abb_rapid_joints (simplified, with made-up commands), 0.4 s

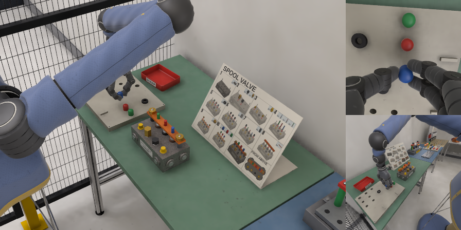R joints 111 9 -114 110 -64 13 16, 642 105 60, 0 0 -100, -99 12 0, 11, tips 0 -17 176, 15 15 178, -15 18 178. Torso joints 670. Base. Camera -191 -1191 1174, 51 59 -63, 75 -66 0
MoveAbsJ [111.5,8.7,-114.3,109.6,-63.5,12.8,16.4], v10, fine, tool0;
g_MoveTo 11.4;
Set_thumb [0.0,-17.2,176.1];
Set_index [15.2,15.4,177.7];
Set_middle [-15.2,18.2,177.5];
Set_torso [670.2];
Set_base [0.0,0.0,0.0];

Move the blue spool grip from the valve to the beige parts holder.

MoveAbsJ [109.8,8.4,-115.1,109.3,-63.0,11.0,16.3], v60, fine, tool0;
g_MoveTo 0.0;
Set_thumb [0.0,-5.9,171.8];
Set_index [15.2,7.4,174.7];
Set_middle [-15.2,7.2,173.5];
